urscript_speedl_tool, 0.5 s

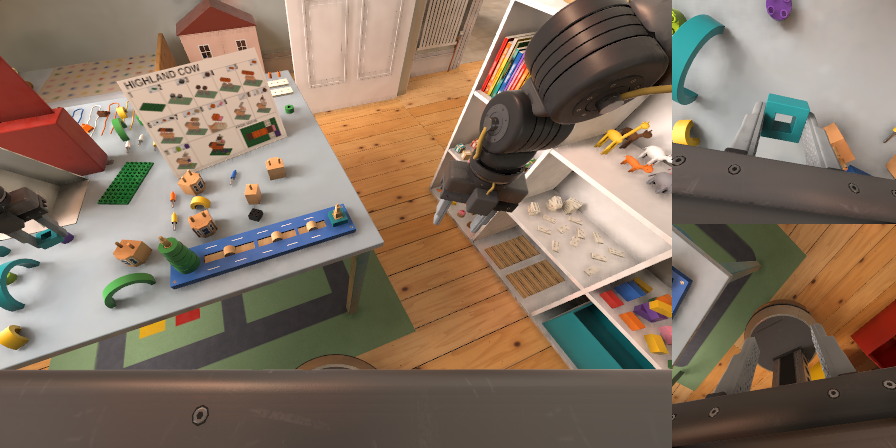R 229 389 279, 0 100 0, 96 0 -26, 58. L -683 510 320, -1 100 1, 78 0 63, 39. Base. Head 0 55. Camera 621, 0 82 57, 100 0 0

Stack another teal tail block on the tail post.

speedl(in_tool([0.000, 0.000, 0.000, 0.00, 0.00, 0.00]), a=5) # right
rq_move(122) # right
speedl(in_tool([-0.122, 0.238, -0.016, -0.01, 0.01, 0.74]), a=5) # left
rq_move(187) # left
set_base([0.000, 0.000, 0.000])
set_head([0.00, 0.00])
